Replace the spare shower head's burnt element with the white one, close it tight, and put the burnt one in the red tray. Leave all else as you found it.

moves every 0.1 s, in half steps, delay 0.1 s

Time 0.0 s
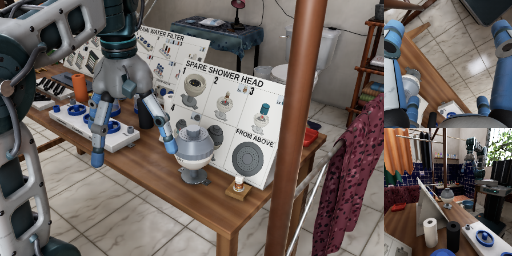C531 R469589395500600500412500548161t500407658i593500658m500593658r407500658e446533327

hold
R501496483500518500500
R505492457500546500500
R509484427500564500500
R512480405500570500500
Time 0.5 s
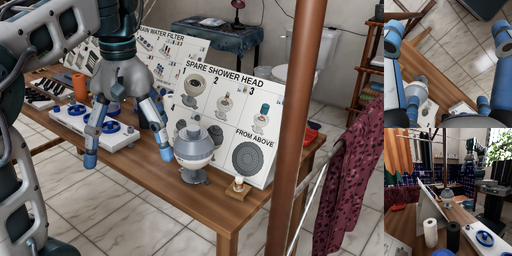C531 R470587386500600500429500570161t500407658i593500658m500593658r407500658e444533320

R512476393500570500500
R512476387499568502500
R512478393499568502500
R510480407499570502500
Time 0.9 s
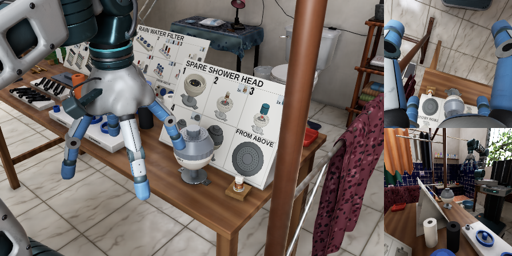C531 R473583364500600501472499596161t500407658i593500658m500593658r407500658e436535303

R511484425499570502500
R508488444497570500500
R504492464497552500500
hold
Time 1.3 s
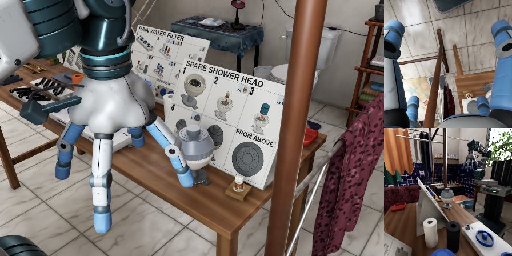C531 R474580352500600501516499599161t500407658i593500658m500593658r407500658e431537298

hold
R502500501500500500500
hold
hold
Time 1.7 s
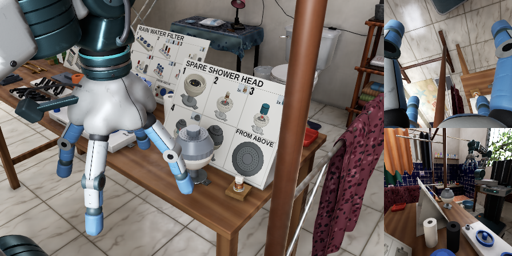C531 R474580351500600501521499598161t500407658i593500658m500593658r407500658e430537298

hold
B504500502
B513500508
B525500517
B537501525
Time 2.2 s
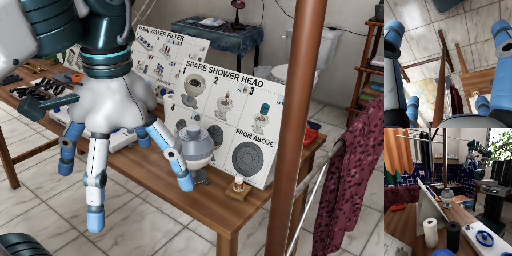C531 R475580353500600501521499598161t500407658i593500658m500593658r407500658e431537300

B547501532
B555502536
B560502540
B563503541
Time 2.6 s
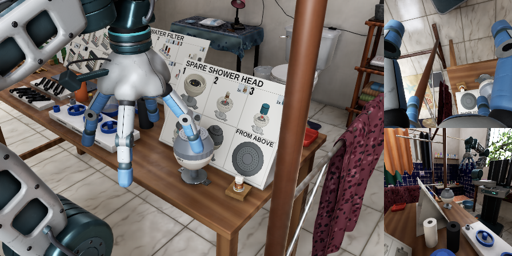C531 R479580382500600501510499600161t500407658i593500658m500593658r407500658e442537328

R499500502 B563502540
B560502538
B555502535
B547502531
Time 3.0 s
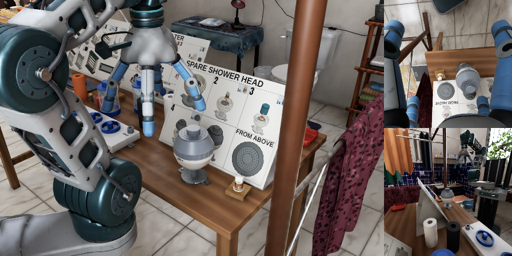C531 R480580416500600501498499600161t500407658i593500658m500593658r407500658e450537357

B537501522
B525501514
R500498494500500500500 B512500506
hold
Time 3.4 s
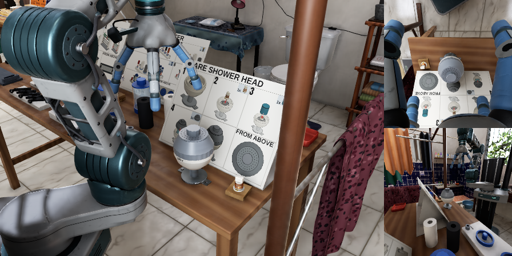C531 R479580434500600500491500600161t500407658i593500658m500593658r407500658e452537370

hold
hold
hold
hold
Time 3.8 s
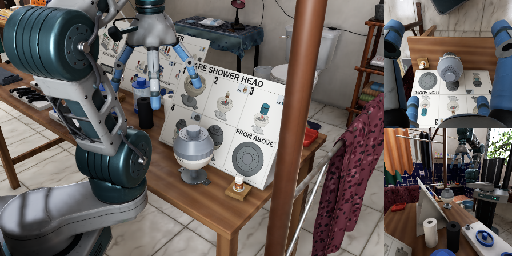C531 R479580433500600500492500600161t500407658i593500658m500593658r407500658e452537370

hold
R500506500e500506500
R500522500e500522500
R500538500e500538500
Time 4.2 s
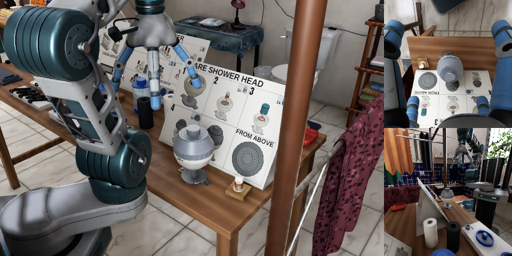C531 R479581433500600500492500600161t500407658i593500658m500593658r407500658e452539370

R500546500e500544500
R500548500e498544499
R500542500e500542500
R500526500e502534501
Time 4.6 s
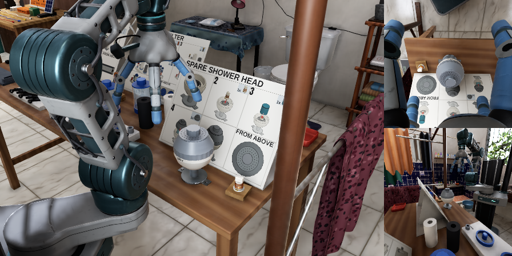C531 R479591433500600500491500600161t500407658i593500658m500593658r407500658e452548370

R500510500
hold
hold
hold
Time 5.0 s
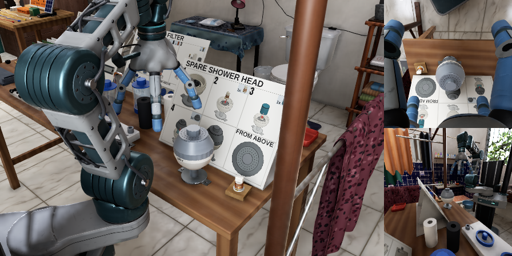C531 R479593433500600500491500600161t500407658i593500658m500593658r407500658e452550370

hold
R508504509500544500500t500509500i491500500m500491500r509500500
R516510521500586500500t500512500i488500500m500488500r512500500
R521514531500604500500t500511500i489500500m500489500r511500500
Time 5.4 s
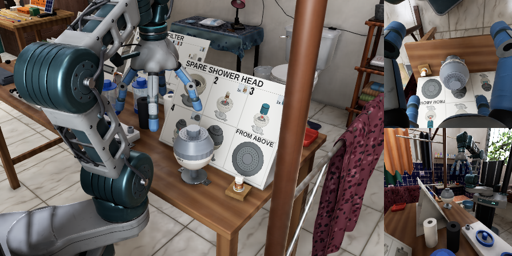C531 R480593435500600500512500599158t500412658i589500658m500589658r411500658e451550371

R526516535500604500500t500511499i490500499m500490499r510500499
R529516537500604500500t500511500i489500500m500489500r511500500
R531518541500604500500t500511500i489500500m500489500r511500500
R531518541500604500500t500512500i489500500m500489500r511500500
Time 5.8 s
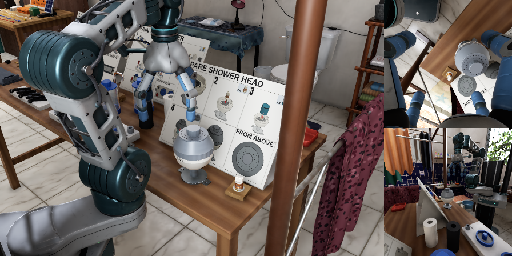C531 R485597442499600500578500563129t500427658i575500658m500575658r425500658e449549381

R531518541500606500500t500511500i489500500m500489500r511500500
R531518541501604498500t500511500i489500500m500489500r511500500
R531520541500602497500t500512500i489500500m500489500r511500500e510494545
R529522537500598497500t500505500i489500500m500489500r511500500e503496547
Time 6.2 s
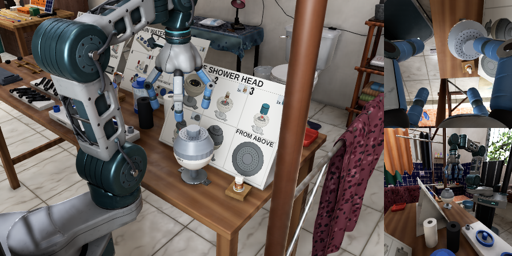C531 R492601452500600500598500481098t500443658i560500658m500560658r440500658e450546395

R527526533500594500500t500505500i495500500m500495500r505500500e496498549
R521528534501596498500t500503500i495500500m500495500r505500500e491498548
R519536527501600498500t500505499i493500499m500493499r507500499
R515538520501604498500t500501500i499500500m500499500r501500500
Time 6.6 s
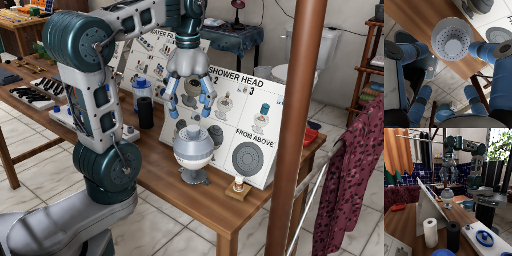C531 R498607459500600500562500421085t500449657i552500658m500552658r448500658e450546405

R510536513500604500500i499500500m500499500r501500500
R506532508500604500500
R505530507501604498500
R502526504501604498500
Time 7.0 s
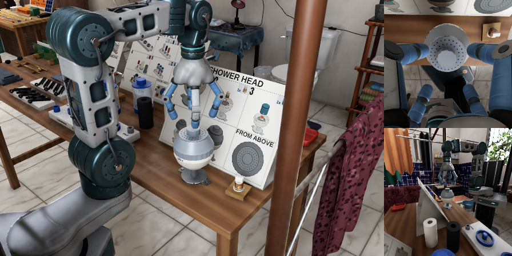C531 R499615461499600500490500401084t500448658i552500658m500552658r448500658e448546411

R500520503500604500500t500501500
R500514500500574500500
R500506500498532499500
hold
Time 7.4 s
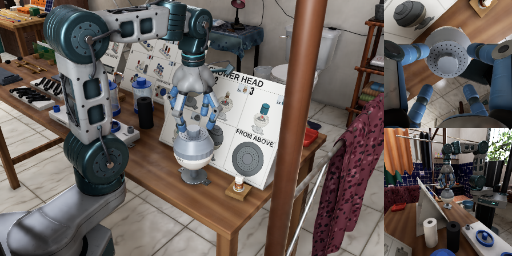C531 R499618461499600501441500419084t500449658i552500658m500552658r448500658e446546414

R500500500500500500500
hold
hold
R499520502t500503500i497500500m500497500r503500500
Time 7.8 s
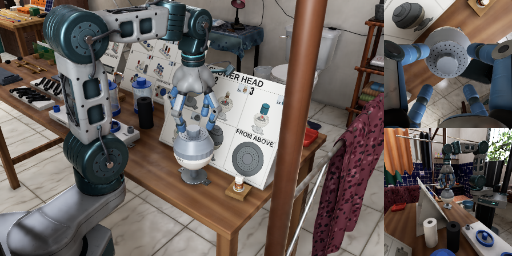C531 R500618461500600500441500419084t500449658i552500658m500552658r448500658e445546414

R497538500t500512500i488500500m500488500r512500500e506500500
R497538500498500499500t500512500i488500500m500488500r512500500e507500498
R500524500t500513500i487500500m500488500r512500500
R500510500t500513500i487500500m500487500r513500500
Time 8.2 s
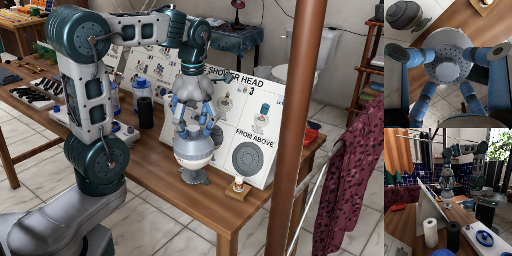C531 R499624461500600500441500419062t500460658i541500658m500541658r459500658e446546414

Rt500513500i487500500m500487500r513500500
Rt500512500i487500500m500487500r513500500
Rt500506500i492500500m500492500r508500500
Rt500500499i494500499m500499499r500500499
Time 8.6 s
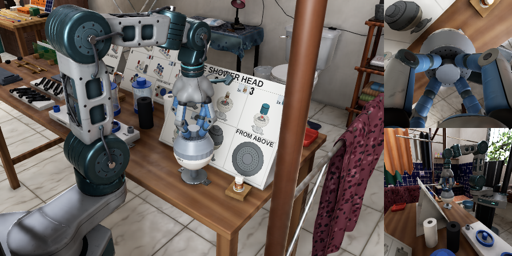C531 R499625461500600500441500419036t500473659i527500658m500528659r471500659e446546414

Rt500509496i490500495m500489495r511500495
R500502500500492500500t500521490i474500486m500473486r528500486
R500500500500456500500t500525487i468500481m500467481r535500481
R498500499500416500500t500524488
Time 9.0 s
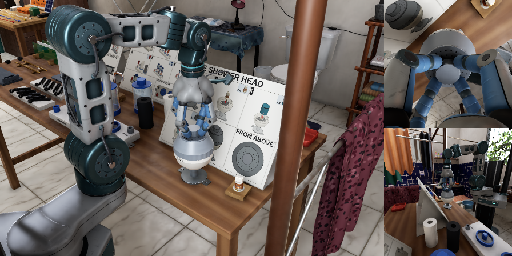C531 R499625461500600500445500416034t500474658i525500657m500527657r473500658e447546414

R498498499500394500500t500526486i465500478m500464478r537500478
R498498499500390500500t500529484i462500475m500460475r540500474
R498498499500390500500t500531482i458500471m500457471r544500470
R500498497499390502500
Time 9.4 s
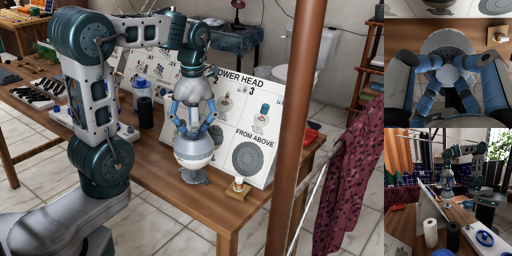C531 R499625462501600500517500401033t500475657i525500657m500526657r473500657e449546411

R500498497499390502500e522500480
R500498497500390500500
R500498497502390501500
R500498497499392502500
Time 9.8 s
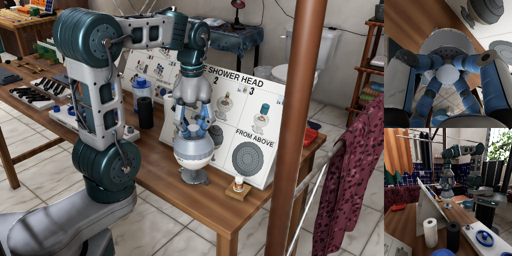C531 R499625462500600500588500453032t500475657i525500657m500526657r473500657e453546407

R501498496499392502500
R501498496500390500500
R503498497500390500500
R503498497500392500500
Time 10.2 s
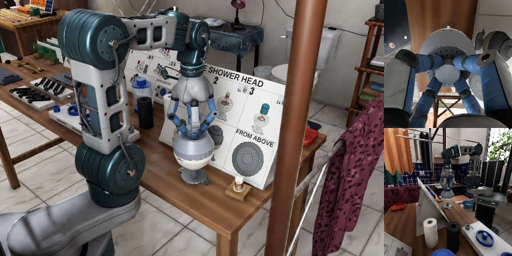C531 R499625462500600500598499521032t500475657i525500657m500526657r473500657e456546405

R503498497499392502500
R503498497500392500500
R503498497500392500500
R503498497500392500500
